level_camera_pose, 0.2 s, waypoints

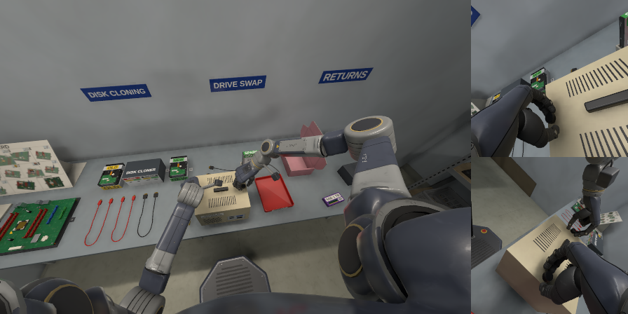R 42 680 353, 0 100 -1, -94 0 -35, 25, tips 15 27 124, 24 67 126, 7 67 125, -10 40 66, -21 39 60. L -174 681 319, 0 100 -1, 41 -1 -91, 24, tips 15 -28 124, 24 -66 125, 6 -67 125, -10 -40 62, -22 -41 54. Base. Head -10 52. Camera 1677, 0 79 61, 100 0 0
R510670338500600499406500465025t500500500i500500500m500500500r500500500l500500500 L456670330500600499541499409024t500500500i500500500m500500500r500500500l500500500 B500500500 E500500

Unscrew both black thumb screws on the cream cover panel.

R510670339500600500400500499026r500500501 L456670330500600499506499400023t500501500m500501500l500500502
